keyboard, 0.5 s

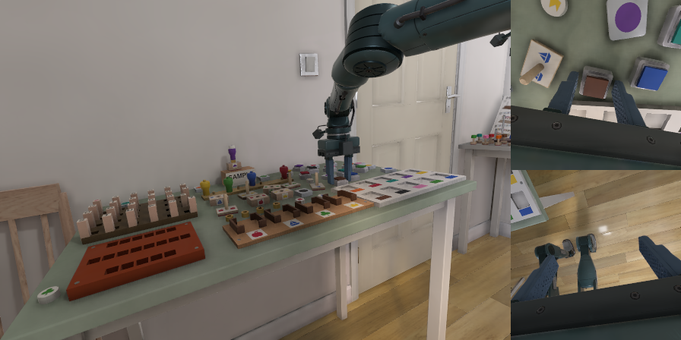R 715 -25 649, 0 100 0, 93 0 37, 110. L 234 191 695, 0 100 1, 97 0 26, 47. Base. Camera 211, -2 20 98, 100 10 0

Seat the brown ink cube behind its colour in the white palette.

L> r8 s2 x20
